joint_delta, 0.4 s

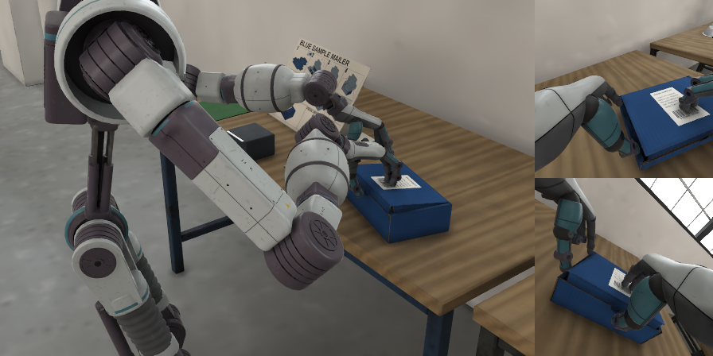R joints 49 31 -69 114 -2 -78 70, 631 12 906, 29 1 -96, 96 5 29, 69, tips 22 14 153, 30 102 155, 6 104 154. L joints 37 43 -39 104 40 -55 51, 687 164 900, 2 -41 -91, -100 -4 -1, 62, tips 23 -2 154, 22 -115 155, 9 -54 92. Torso joints 557. Base. Camera -28 -1406 1741, 22 86 -47, 97 -26 -2

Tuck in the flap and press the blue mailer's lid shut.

R480504482489432532534501t500500500i500500500m500498500 L496498498498493504500502t498502500i500500500m500500500 B500500500
